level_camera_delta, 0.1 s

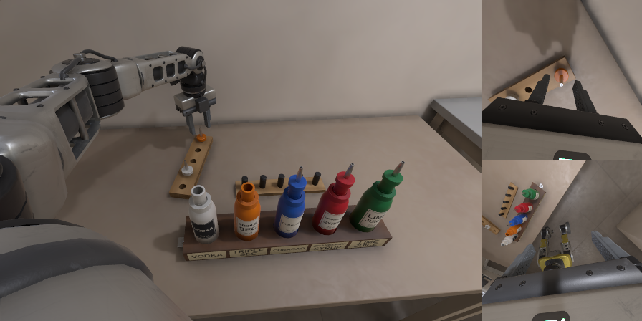R 323 5 93, 0 100 0, 81 0 -59, 110. L -130 450 603, 0 100 0, 77 0 63, 46. Base. Head 36 45. Camera 1307, 0 71 71, 100 0 0

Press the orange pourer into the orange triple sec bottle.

R500500500 L501534499500500500500 B500500500 E499500
